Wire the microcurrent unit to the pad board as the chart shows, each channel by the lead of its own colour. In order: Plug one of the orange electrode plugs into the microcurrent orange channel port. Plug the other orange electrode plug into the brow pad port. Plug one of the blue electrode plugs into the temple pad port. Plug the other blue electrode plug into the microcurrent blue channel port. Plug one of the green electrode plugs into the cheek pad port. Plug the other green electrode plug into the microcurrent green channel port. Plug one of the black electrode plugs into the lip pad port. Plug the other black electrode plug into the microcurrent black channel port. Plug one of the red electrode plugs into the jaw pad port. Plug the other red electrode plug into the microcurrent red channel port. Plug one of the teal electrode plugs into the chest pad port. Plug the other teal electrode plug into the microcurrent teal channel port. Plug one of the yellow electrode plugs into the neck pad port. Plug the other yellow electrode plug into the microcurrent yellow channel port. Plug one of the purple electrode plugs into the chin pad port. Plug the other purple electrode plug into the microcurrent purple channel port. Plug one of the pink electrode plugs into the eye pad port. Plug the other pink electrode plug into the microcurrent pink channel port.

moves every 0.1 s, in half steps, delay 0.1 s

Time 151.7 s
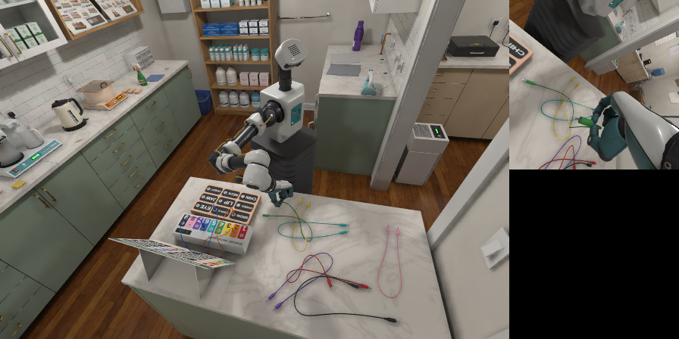C542 R513682399526592471557510582000t517538606i519553608m507544566r490542558l479541553e451667450

R530384493487510468500m499500502
R530384497486506467500m499500502
R531384499487504464500r500500501
R533386502487504464500m500500501
R537388505486502462500
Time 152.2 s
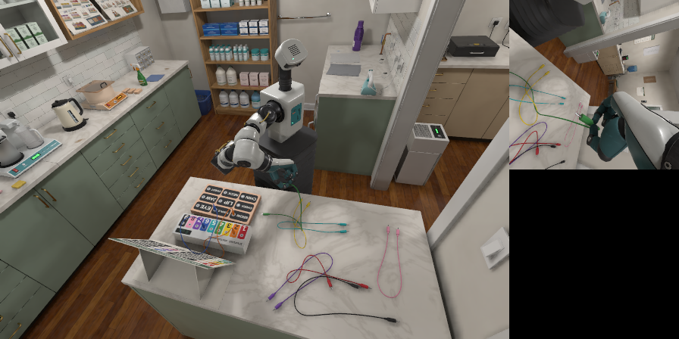C542 R520654397547578460564501577000t517537606i519553608m506544569r490541561l478540556e457666447

R539388508484500463500
R540388510483498461500
R543388511485496460500t501506497i501494496
R543392513485494460500
R545392516483494461500t501507497i502493496m500500499r500500499l501500499
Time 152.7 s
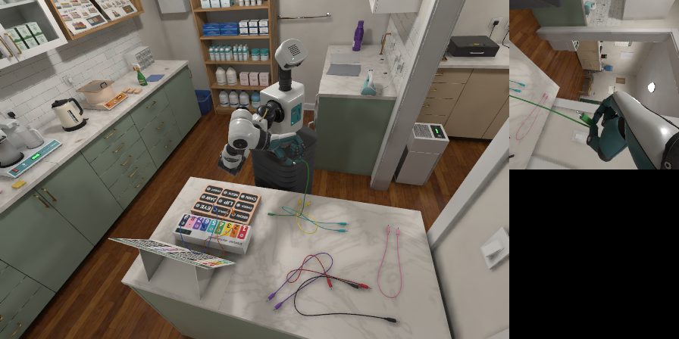C542 R530627399569555452562490578000t517538606i519553608m506544569r490541561l478540556e466664442

R546396521483494461500
R547396522483492461500t501508496i501492495m500500498r500501498l500501498
R548396524483492461500
R547396527481490462500t502509495i501490494m500501498r500501498
R548398528481492462500
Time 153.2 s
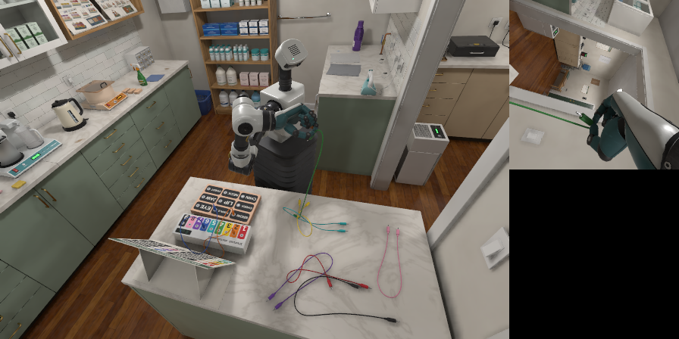C542 R541602403584525452553483583000t517538606i519553608m506544567r490542559l478541554e478660437

R549400530480492461500t502511494i502490493m500501498l500500499
R548402533482492460500
R547406536483492461500t502512493i502488492r500500498l500500499
R543412536485492465500
R535430531486494471500t502513493m500500498r499501498l500501499
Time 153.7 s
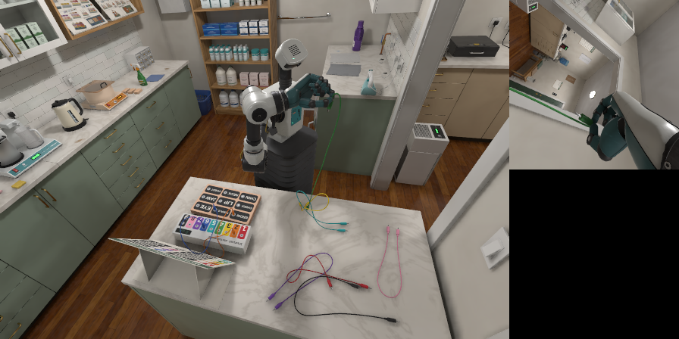C542 R553578410590491457541480589000t517538606i520553608m506545565r490542557l478541552e492657435

R523452521491496480500
R511476512
hold
R498496505499500498500
hold
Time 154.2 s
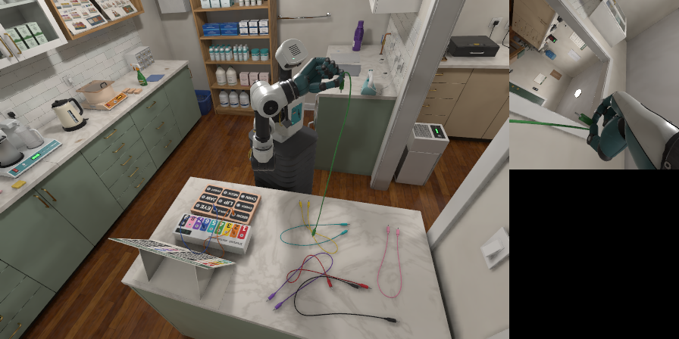C542 R557570413589479460536480591000t517538606i520553608m506545563r489543556l478542552e496656435

hold
hold
hold
hold
R501496506
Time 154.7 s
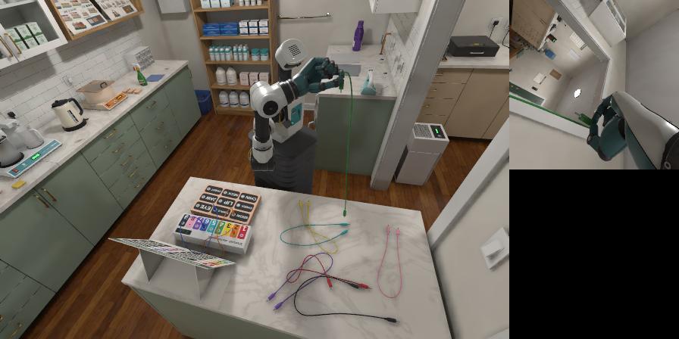C542 R557570413589478460536480591000t517538606i520553608m506545563r489543556l478542552e496656435

hold
hold
hold
hold
hold
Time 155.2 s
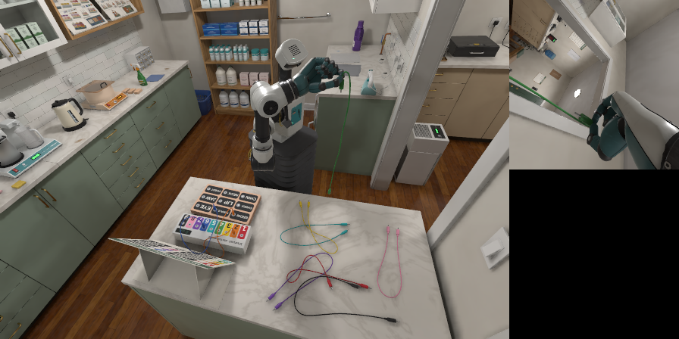C542 R557570414589478460536480591000t517539606i520553608m506545563r489543556l478542552e496656435

B495499498
B485496493
B472493486
B460490481
B451489477
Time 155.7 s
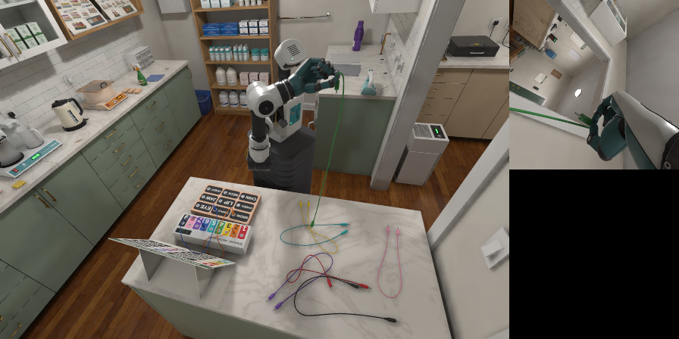C542 R548570416588478457539480590000t517539606i520553608m506545563r489543556l478542552e482656442

B447488475
B447488474
B453489477
B462491481
B473493487
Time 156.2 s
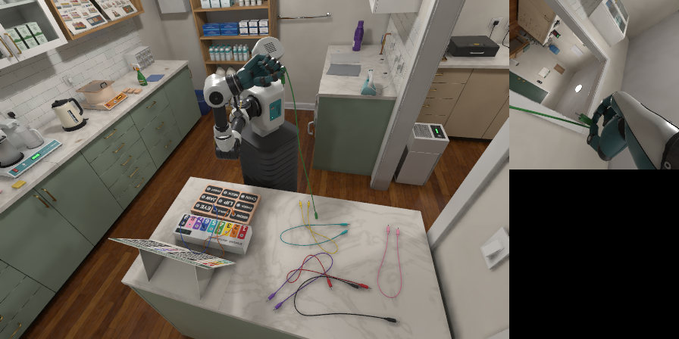C542 R511569432584478450546480587000t517539606i520553608m506545563r489543556l478542552e453656460

B486497493
B493498496
B488495494
B477490489
B466487483
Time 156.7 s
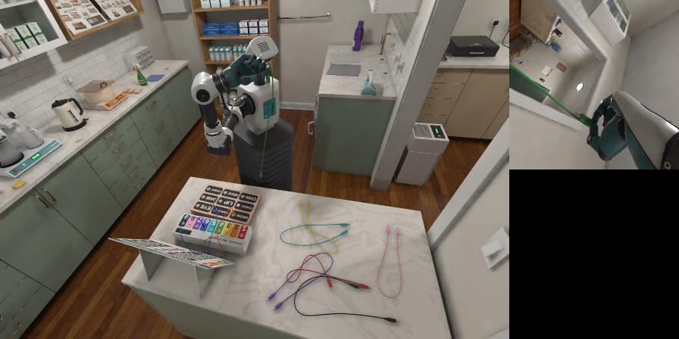C542 R505571434583479448549480585000t517539606i520553608m506545563r489543556l478542552e443656466

B458485479
B453483477
B453482477
B455483477
B461485480
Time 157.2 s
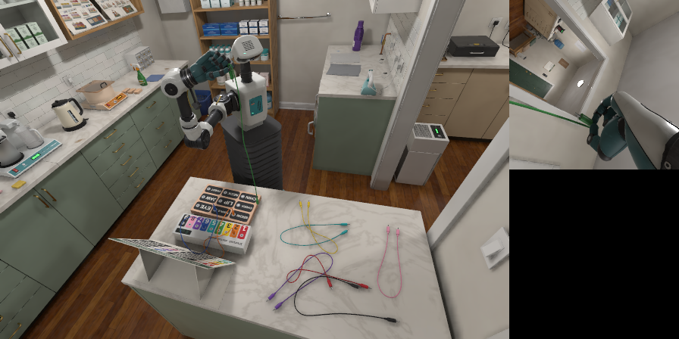C542 R470569450578478442555480581000t517539606i520553608m506545563r489543556l478542552e414656484

B470488484
B480492489
B490497495
hold
hold
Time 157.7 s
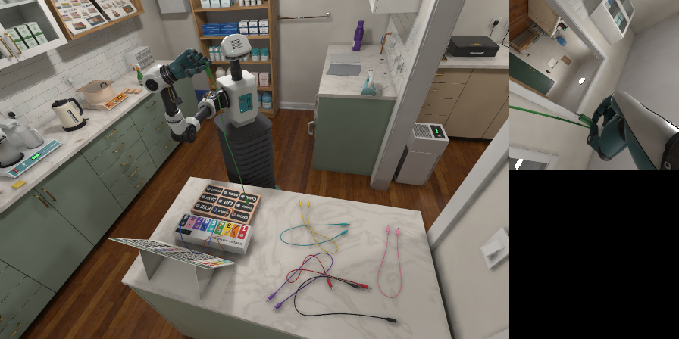C542 R455570457576478438558480579000t517539606i520553608m506545563r489543556l478542552e403656492

hold
hold
R492496507
hold
hold
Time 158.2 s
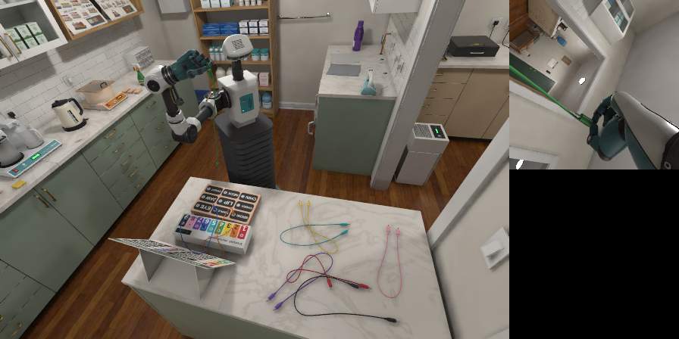C542 R456570456576478438558480579000t517539606i520553608m506545563r489543556l478542552e402656493

hold
hold
hold
hold
hold
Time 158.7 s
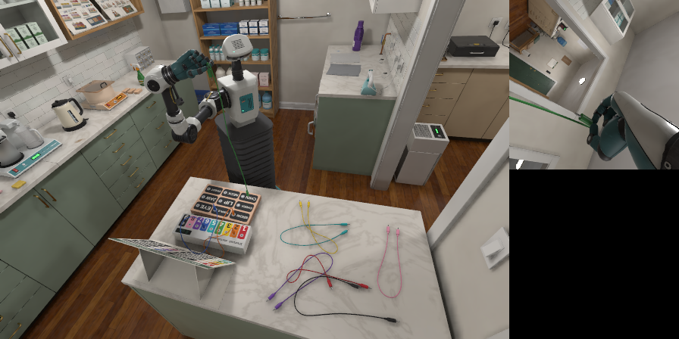C542 R456570456576478439558480579000t517539606i520553608m506545563r489543556l478542552e403656492

R520504498500498500500
R544516489500496500500
R576530476500494500500
R596540472500492500500
R607550471503492501500
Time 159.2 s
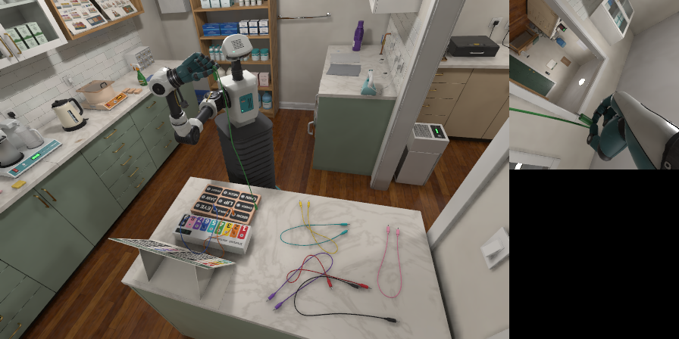C542 R468575452578478441555480581000t517539606i520553608m506545563r489543556l478542552e411660490

R606554473503492501500
R602556478502494499500
R602558482502494499500
R601564485502494499500
R600568486
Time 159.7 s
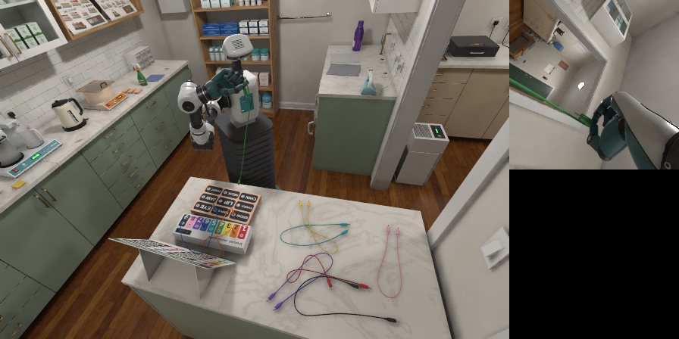C542 R490588447581479445551478583000t517539606i520553608m506545563r489543556l478542552e428670490

R596572488502496499500
R590576489501498502500
R578586484501502502500
R559590479497506504500
R516586464495512507500
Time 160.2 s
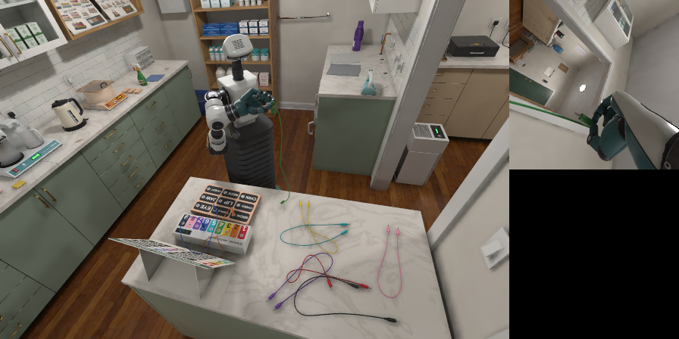C542 R512607443582480446550478584000t517539606i520553608m506545563r489543556l478542552e441683494

R468568451491518512500
R423540447490520515500
R399518453490520515500
R389504461492520514500
R389508465493518516500
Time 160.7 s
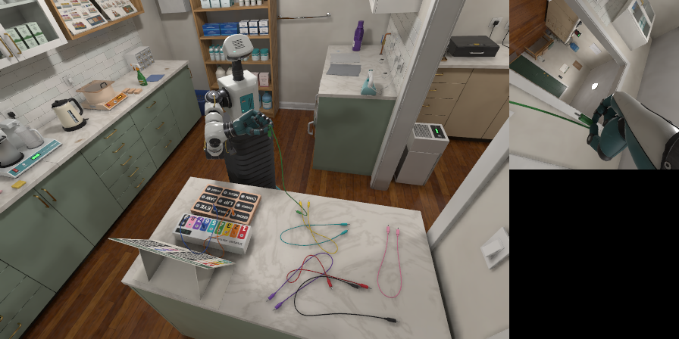C542 R499620431575483436563489577000t517539606i520553608m506545563r489543556l478542552e426685493

R396526468495516519500
R407550472499514523500
R423574476503510526500
R439590481507506526500
R457602487510504526500
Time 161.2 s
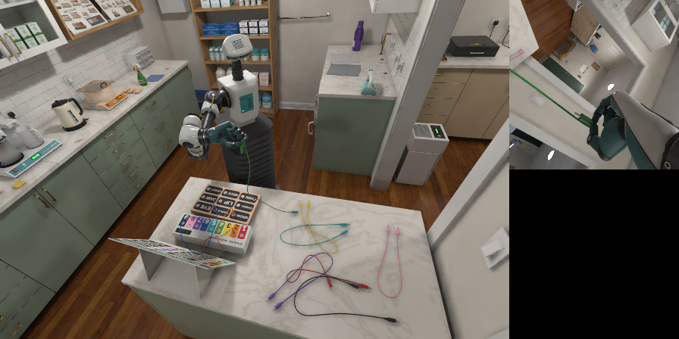C542 R476632423569494428572502569000t517539606i520553608m506545563r489543556l478542552e408686495

R469610494512500525500
R480612502514498525500
R484612504514496522500
R490614510516494521500
R492616514516494521500
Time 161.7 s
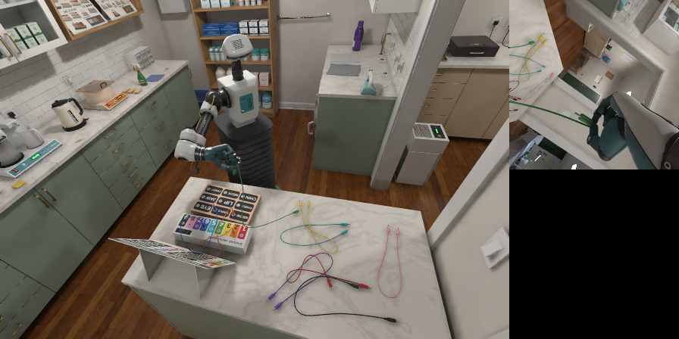C542 R469660421569515429570509570000t517539606i520553608m506545563r489543556l478542552e401692500

R493614520516492521500
R495612523516492521500
R495610528517492518500
R497612531519490517500
R495610537518490515500
